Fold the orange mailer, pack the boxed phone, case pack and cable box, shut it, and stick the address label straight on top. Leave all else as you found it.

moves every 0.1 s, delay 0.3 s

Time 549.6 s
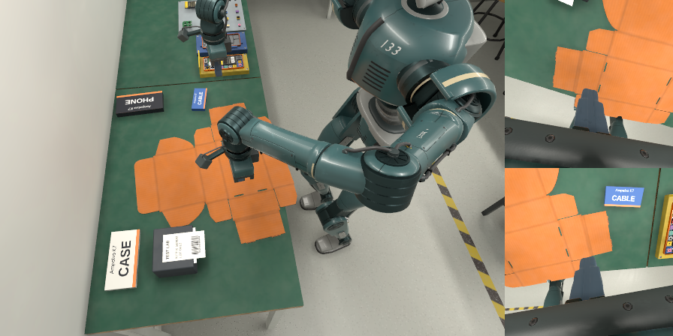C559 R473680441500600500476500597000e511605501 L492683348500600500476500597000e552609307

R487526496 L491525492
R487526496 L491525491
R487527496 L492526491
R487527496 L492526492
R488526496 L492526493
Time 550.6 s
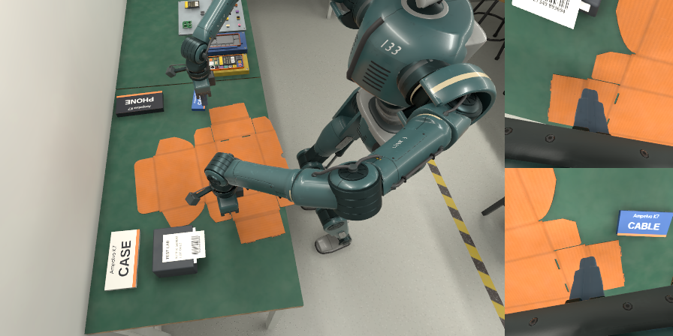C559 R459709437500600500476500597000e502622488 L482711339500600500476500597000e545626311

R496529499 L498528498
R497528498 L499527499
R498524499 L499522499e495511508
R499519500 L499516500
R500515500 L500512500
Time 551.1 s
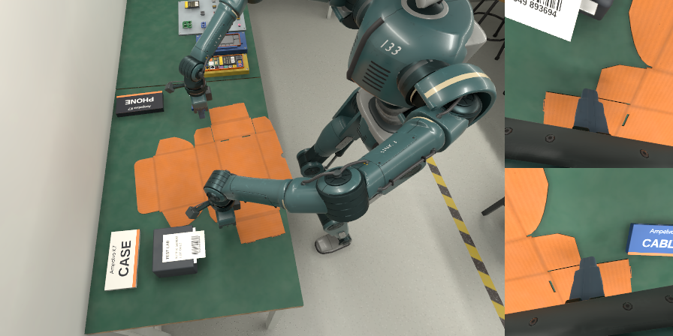C559 R455725436500600500475500597000e501633481 L480726337500600500476500597000e543635314

R500513500 L501511500
R500507500 L500507500
hold
L500508500
hold
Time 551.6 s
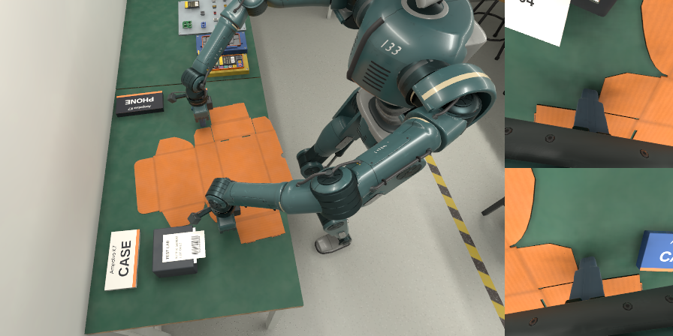C559 R455735435500600501475500597000e501640478 L480734337499600500476500597000e541640317

R500505499 L500507500
R502505495 L498506504
R503504492 L496504507500499499500
R504504491 L496503509
R503504493 L496502509
L497497507
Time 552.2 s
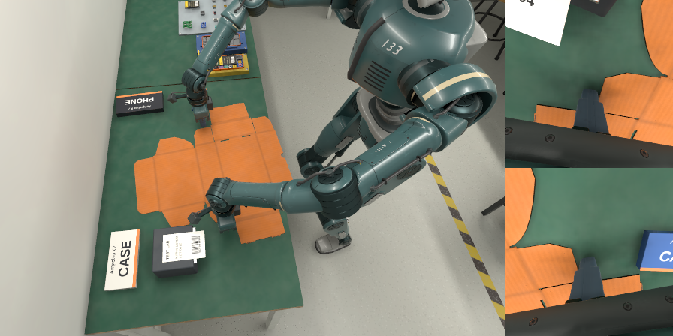C559 R455735435499600501476499597000e501640478 L480734337500600499476501597000e541640317

L498490505
L498481506504500501500
L497475511507500502500
L495475517508500502500
L493478524508500502500
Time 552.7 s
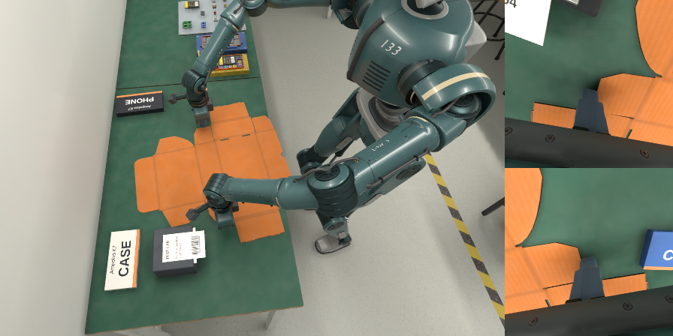C559 R455735434499600502476498597000e501640477 L479732339500600499475501597000e540639319

R502504495498499499500 L491486532507500502500
L490495538506500502500
L491505536505500501500
L491514532505500501500
L492522526
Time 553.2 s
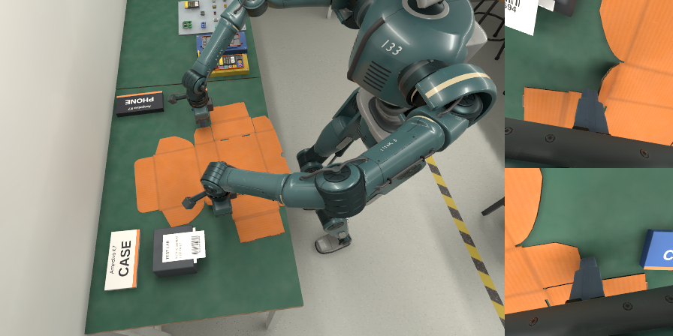C559 R455735434499600501476499597000e501640477 L477720348497599511475489596000e541634316

L494526519
L497526511
R503504495 L498523506
R503503493 L499514502
R504502490
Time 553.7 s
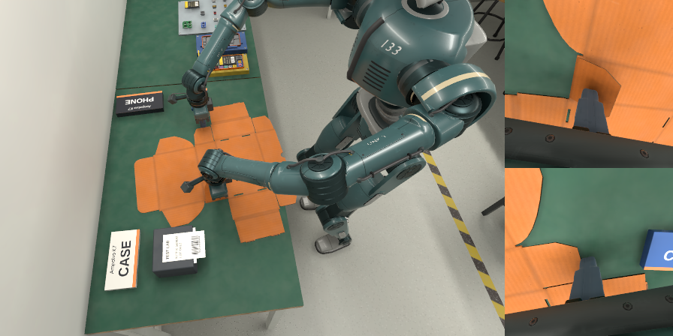C559 R455735434499600501475499597000e501640477 L473728364496599517475483595000e536642326

R504497490
R504490490
R504481487495500498500
R505476483492499497500
R507477478491499497500
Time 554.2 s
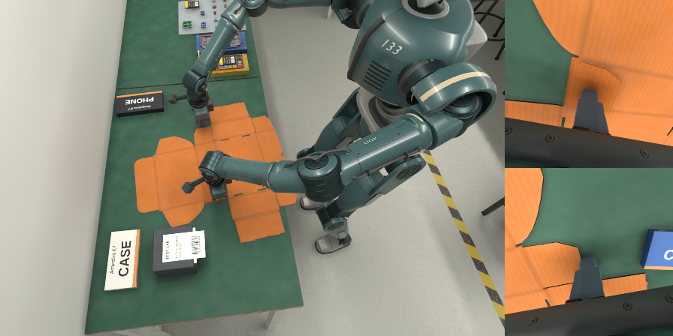C559 R455734434499600502476498597000e501639477 L472732365496599516475483595000e536645328

R509480471492499497500
R511488464493499497500e499495491
R511498460494499497500e499500483
R508506465494500498500
R508514468495500499500
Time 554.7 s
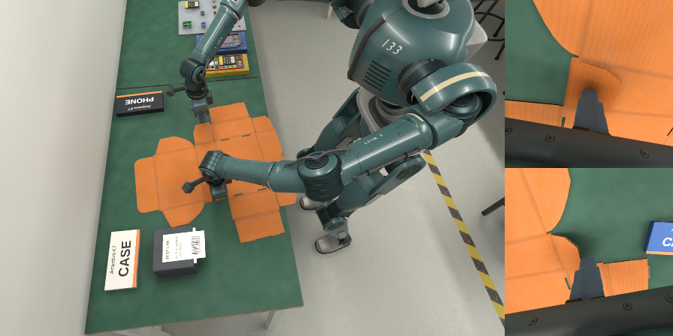C559 R457722428501600492476508597000e501633481 L472732365495599516475483595000e536645329

R506522473497500499500
R504526479 L500506500
R502524489 L503487498499500499500e500485494
R500517495 L508466495498500499500
R500508499 L523460490497500500500
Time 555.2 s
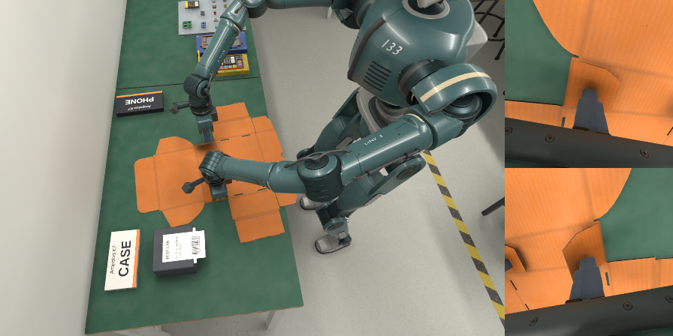C559 R462726409504599483475517595000e501638471 L472732365495599516475483595000e536645328

R500501501 L540473486497500499500
R502482505502500500500 L549488483497500499500
R507463511503500500500 L553497483497500499500
R518463523503500501500e497461530 L556501484497500498500
R530478535504500501500 L556504485497500498500e528495471
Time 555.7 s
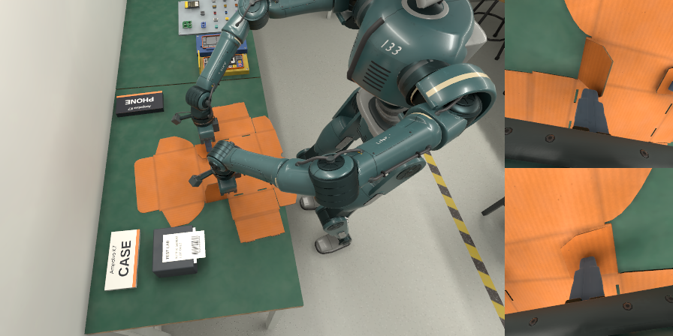C559 R462733406504598483475517595000e501643467 L482719362496599512475487596000e540631318

R535491540504500501500 L555507486496500498500e529506472
R538498541503500500500e507486542 L554511487496500499500e531511474
R540503540503500500500e510500545 L549519489497500499500e527519480
R540506540504500500500e512507543 L541527491497500499500e521524486
R540507538504500500500e514509542 L525531494497500499500
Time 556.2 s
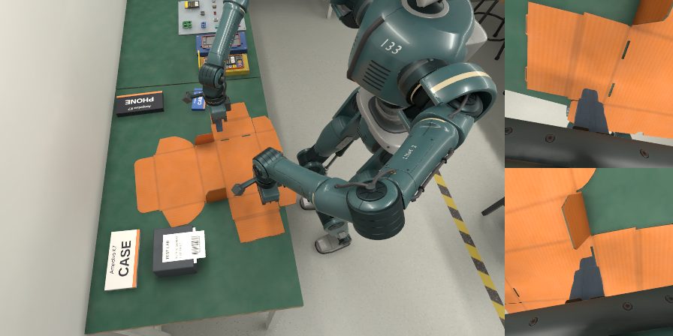C559 R474719419502599489475511596000e501625482 L511720353498600506475494597000e555626301

R540511537504500500500e515513538 L510530497
R535519533503500501500 L501518500499501499500
R530528527503500500500e512523522 L500506500
R518531516503500500500
R507530507 L500500500
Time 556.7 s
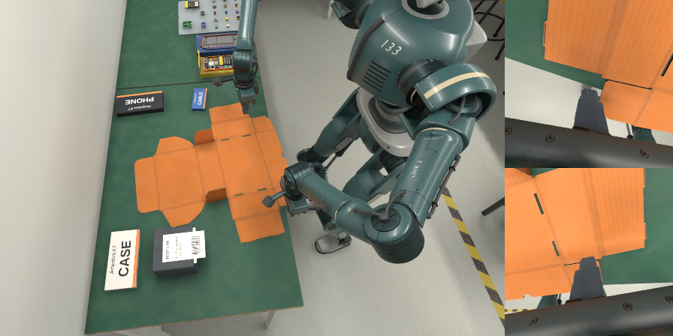C559 R496722440501600495475505597000e508628506 L529734348499600501475499597000e563636296

R501518501501500500500
R500506500501500500500
R500502500500500500510
R500501500500500500505
hold
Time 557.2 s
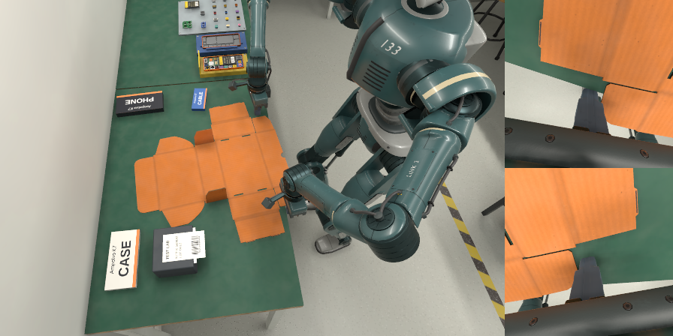C559 R504734448500600499475501597000e511637510 L529735348500600500475500597000e562637296

hold
hold
R504502495 L500499505
R507504491 L501498510
R507503490500500499500 L501498507
R506502491 L500499502
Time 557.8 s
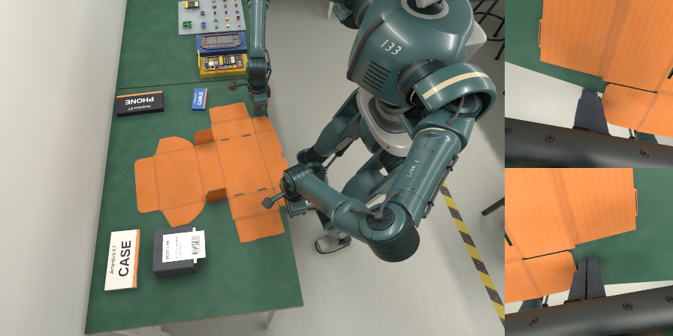C559 R504735448500600499475501597000e511637510 L529735349500600500475500597000e562637296

R505497493 L500500500500500500500
R503490495
R502481493496500499500 L499500503
R503475488493500498500
R505475482492500498500
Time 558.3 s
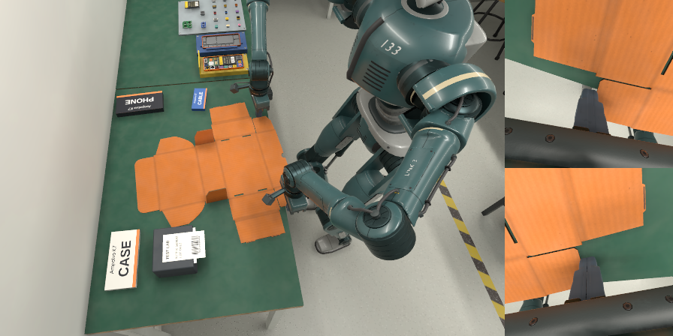C559 R506735446500600501476499597000e509637507 L529735350500600499475501597000e561637297

R506478476492499498500
R508486469492499498500
R510495463493499498500
R510506464495500498500
R509513467495500499500e489510474
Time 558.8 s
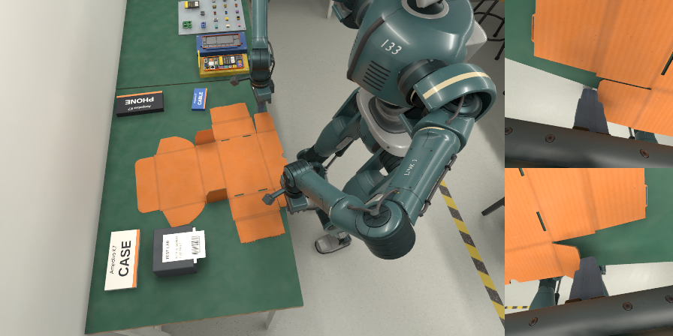C559 R507723441502600493476508597000e511633510 L529735350500600499475501597000e560637297

R507521474e491513474
R505525481e494517478
R503526488
R502522493 L500500501
R501513498 L499500503
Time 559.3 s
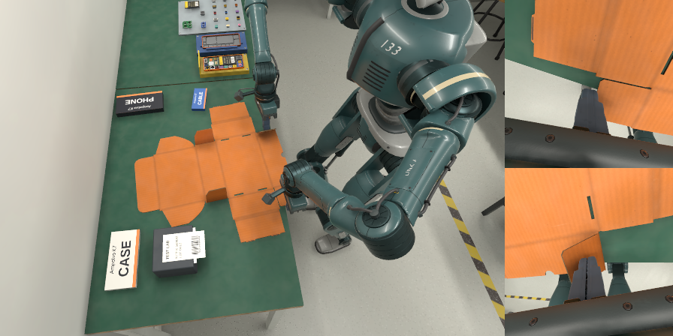C559 R512727422504599483475517595000e505638498 L529735351500600500475500597000e560637297

L499499506
L498494506
L498487506
R501510498499500499500 L498480509504501501500
L497476512507500501500
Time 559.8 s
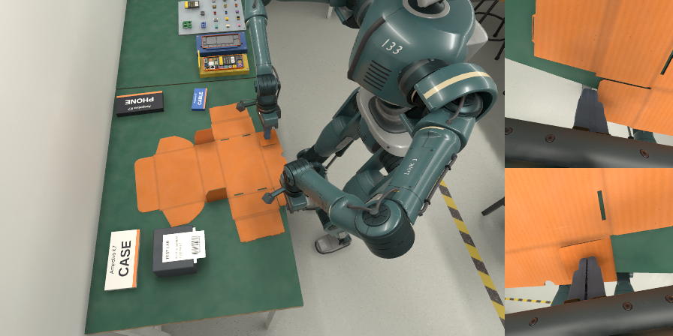C559 R513733419503599484476517595000e504642493 L529734351500600499475501597000e560637298

L495476518509500502500
L494479523508500502500
L492486530507500501500
L490496535506500501500
L490506535505500501500e478507517
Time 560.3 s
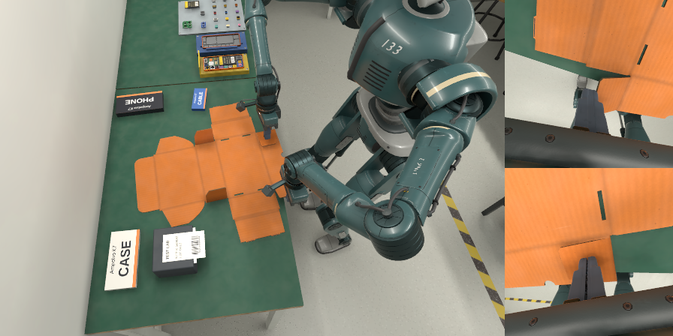C559 R513733419504599484476517595000e504642493 L528724355498600505475494597000e562633296

L491514532505500501500e479511518
L493521526
R500508499 L494525518
R498496499500501504500 L496523510
R496483500500501509500 L498517504
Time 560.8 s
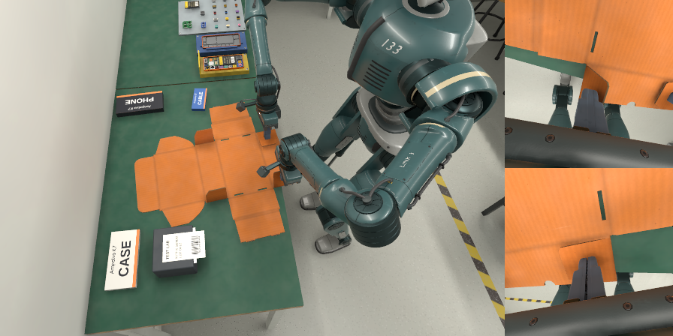C559 R513733419504599483476517595000e504642493 L524723373496599516476484596000e553635303

R494473501500501513500 L500509501
R494471503501501515526 L500499500
R495472504501501516500 L500481498
R497473505501501517500 L497461496499500500500
R503477510501502517500 L490454493498500499500
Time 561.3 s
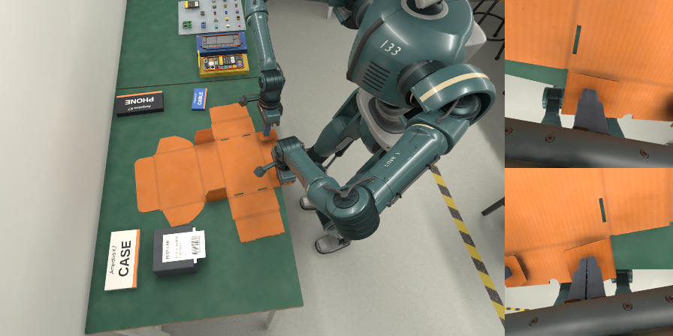C559 R511727419492598484475514596000e504639494 L522732378496599517476483595000e549642308

R508483516501502516500 L482460490497500498500
R511491520501501516500 L469476486497500498500
R512495519500501515500 L459490483496500498526e491491509
R508498511500501509500 L454497481496501499500e487496514
L453499481497501499500
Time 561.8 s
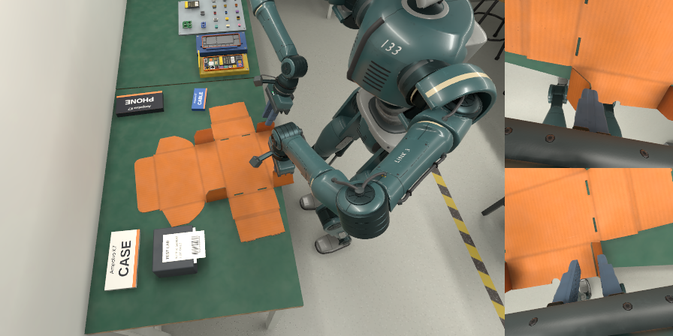C559 R512713424462591486475504597026e504635495 L518715375497599514475486596000e550632305

L453500481497500498500
L453500481496500499500
L453500482496500499500
R500500500 L453500481496500499500
L453500481496500499500
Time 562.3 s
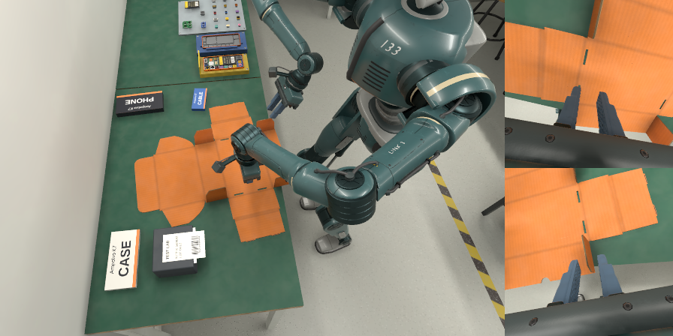C559 R515712429449585487476500597026e504638494 L494712366501600508476492597026e544630312

L456499482496500499500
L472500489
L490500496
R500500500500500501500
hold
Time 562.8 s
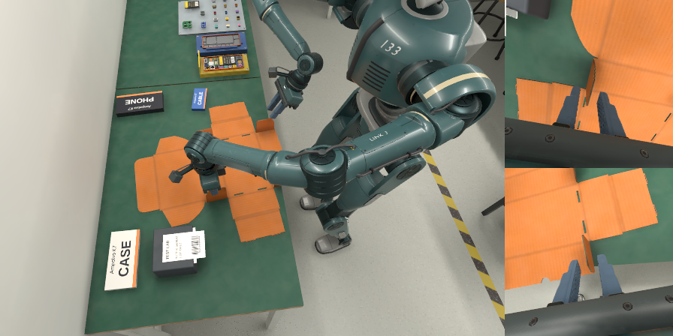C559 R515712429449585487476500597026e504638494 L469711356504600501476500597026e535636328

hold
R501512500499500504500 L501512502
R501522500497500509500e499519485 L502523504
R501523500497500509500e493502466 L501524503
R499517500498500507500e489479446 L500516501
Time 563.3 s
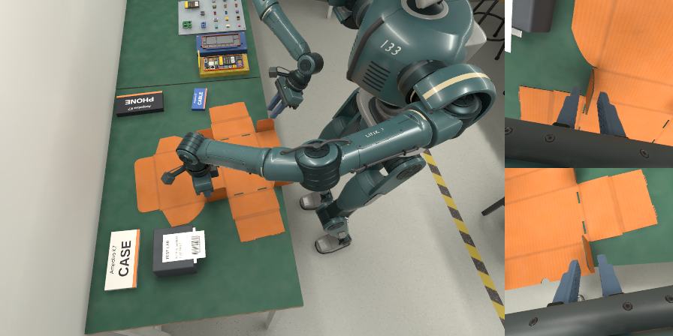C559 R515712429449585487476500597026e504638494 L467711355504600501476500597026e534636331

R498508500500500504500e492479460 L500508500
R499502501e498491485
Re500498497
R500500501500500500474 L500500500500500500474
hold
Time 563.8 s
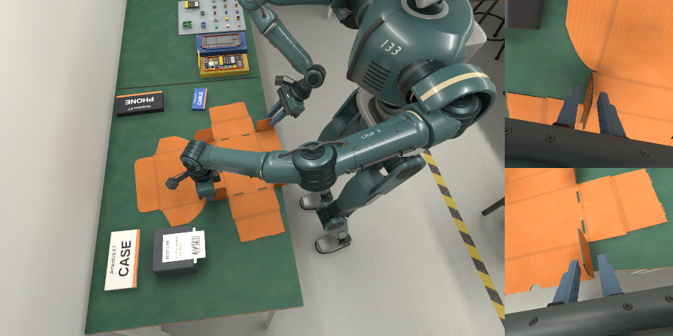C559 R515721428438577484475500597026e501637476 L468720356504600501476500597026e533642333

hold
hold
hold
hold
hold
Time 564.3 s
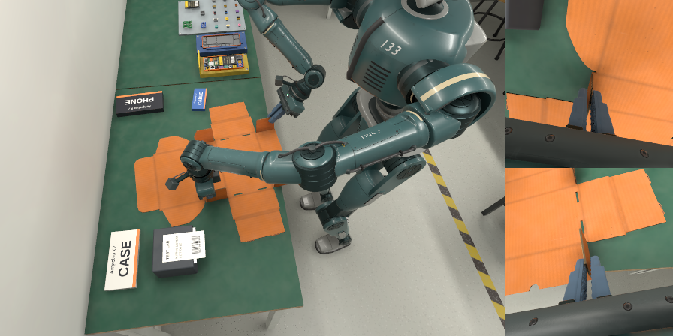C559 R515721429438577484475500597004e501636476 L467720356504600501476500597003e533642333

L500500499
R500500501501500498500 L500500499499500502500
R497499500503500493500 L502498500497500508500
R495497499504500487500e501481520 L505495500495500515500
R492496498505500484500 L508494500495500518500
R490495498505500483500e504484528 L510495501495500518500e511478475
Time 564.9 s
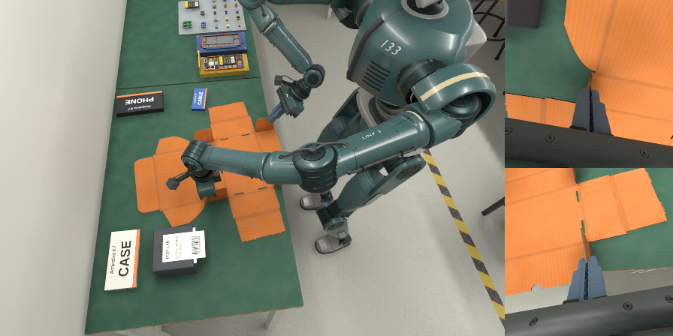C559 R514721429439578484475501597002e501636476 L468720356502600501475500597002e534641332

R488495497504500483500e506491528 L511496502495501518500
R487496497503501484500e505494523 L513496503495501518500
R484497495504501485500e503496514 L516498504496501517500
R480499494504501485500e502497506 L519499505496501516500
R474501492503501487500e500497499 L525502507497502513500
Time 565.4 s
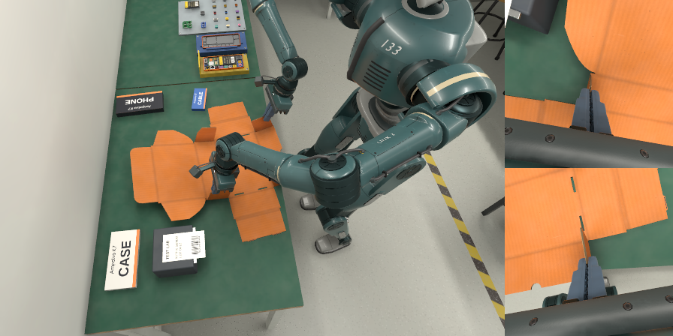C559 R510718428465593491475500597002e502626488 L472716357469595491474501597002e539631319

R469504491501501489500e499501495 L530505510499502508500
R466508489500502494500e497503491 L533510513501503502500
R470511490499502497500 L534516514501503497500
R481511493 L531520513
R491508496499502502523 L526523511
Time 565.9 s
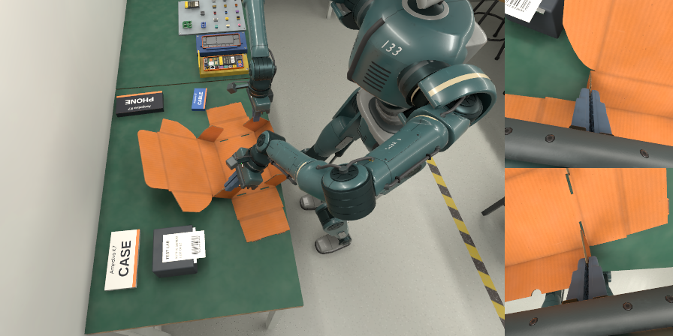C559 R500716426494600499474499596003e503623491 L482714359442580483473500596003e544630313

R495504497 L518520508
R497499498 L511517506
R508481502
R516468505500504501500 L503509502501502497500
R512477504499523500500 L502508502
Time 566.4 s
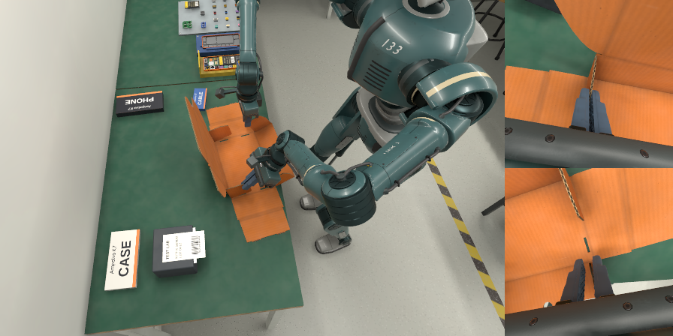C559 R494718424496600499475500597017e502625488 L494719362442580484473500596002e545634312

R504492502498544499500
R500500500498553498500e500501500
R499501500498555498500
R499501500498555499500
R500501500498552500512
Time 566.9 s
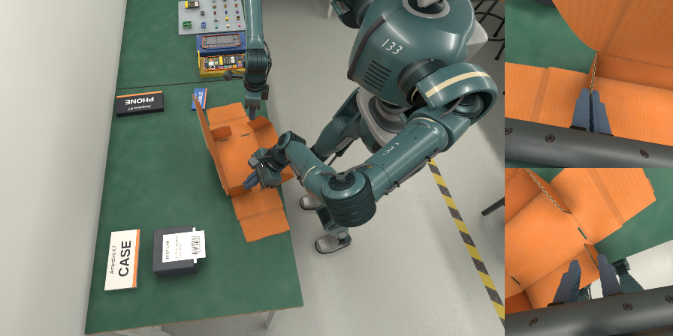C559 R500709425495600498518503598026e504620493 L494720362442580484474500596002e545635311

R503501501497538502500
R507501502496524505500e502498507
R509501504496516506500e502496505
R509500504496514507500e502500505
R509500504496515507500e501503505
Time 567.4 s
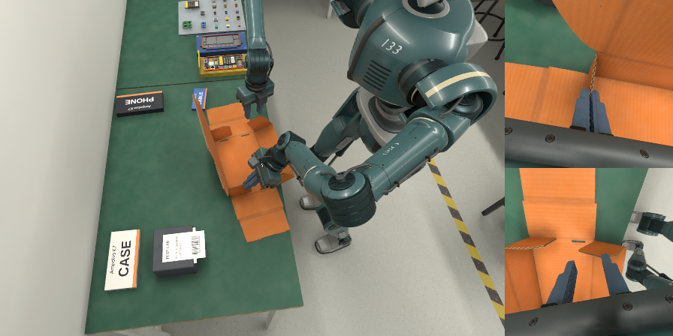C559 R501709425492600498586508550038e504622494 L494720362442580484474500596002e545634311

R509501504496514506500e501504503
R505501502498508503500
R501501500499503501500
hold
hold
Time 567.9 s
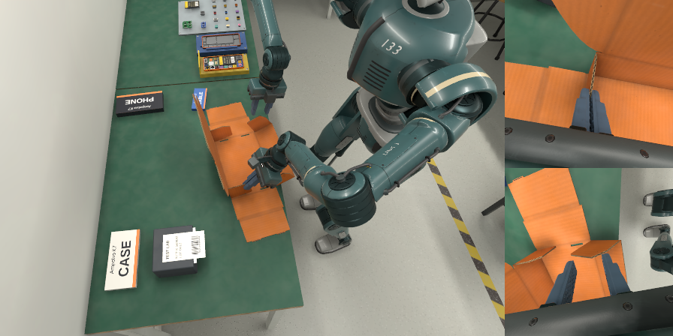C559 R506709427478597494594522525038e505622496 L495720362442580484474500596002e545635311

hold
hold
R499501500
R498502501501500500500
hold
R499501500
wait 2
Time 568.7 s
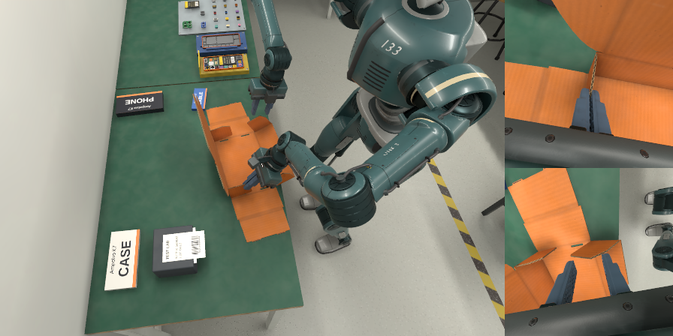C559 R505709427478597494594523524038e505622496 L495720362443580485474500596002e545635311

R497507499500497500500 L502507502500500497500
R495514497499495501500 L504507502500499497500
R492513497499496501500 L506507501501498497500
R488508496500498499500 L508507501501498497500
R483503495502500496500
R476503494502500494500
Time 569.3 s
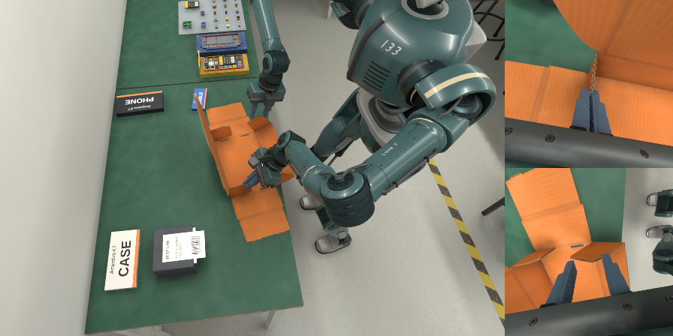C559 R504713426477597493593524528038e504624496 L495720363442580483472500596002e545635312

R472505492502500494500
R473508493502500494500
R475511493502500493500
R476513494502500494500
R479514495502500495500e496509484
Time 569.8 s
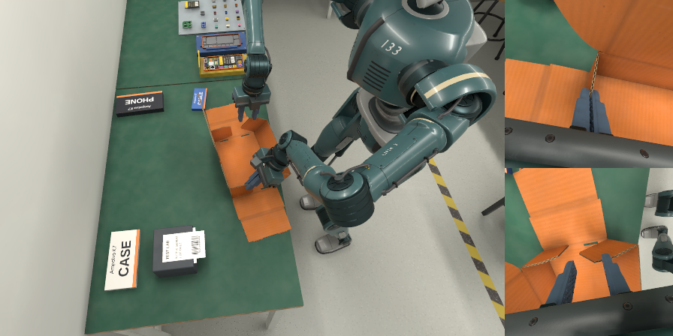C559 R493713423486599496594515529038e503624493 L496721362443580482470500595002e545636312

R484514496501500496500e497508487 L503505501501500497514
R491511498 L503503501
L501499501
L500490501
R499507500 L502484498500500498500
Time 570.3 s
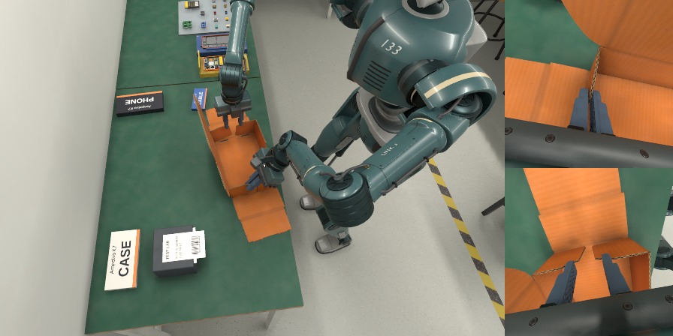C559 R483717420497600498595503530037e502628486 L497722363444581482470500595010e545636312

R500507497 L506480487502500493500
R501507494 L509480475504500487484
R502507493501500499500 L510490464505500484500
R502508493 L510501457506500482500e533493472
R501509496 L510506454506500482500e533499474
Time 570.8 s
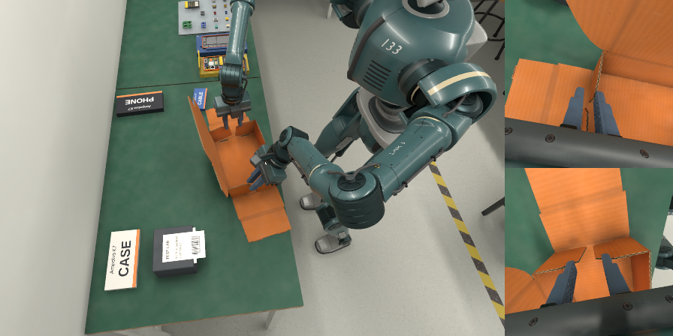C559 R483717419496600498595505529037e501628485 L499714359450585484470500595015e547630309

R500509499500500499489 L511508453505500482500e527500481
R499511501 L512514456505500482500e517502489
R499512501500500499481 L512522461505501483500e511507493
R499511500 L511531467504501486500
R500510500e499505498 L510538475503500489500e500523500
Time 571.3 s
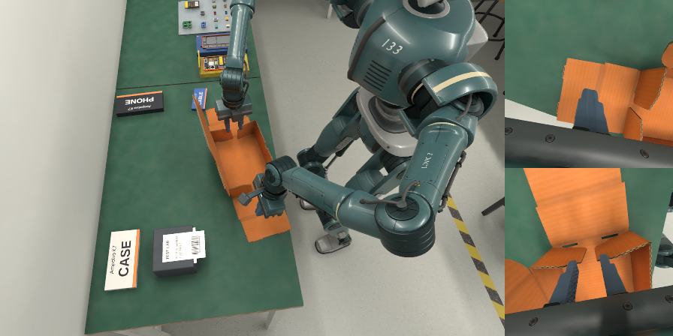C559 R484718417496600499596504529027e501628482 L505715335481598494470500595000e563625295

R499508500 L506532486501500494500e499523501
R499508501 L502524495e498518502
L499517499
L499512500
L500507500
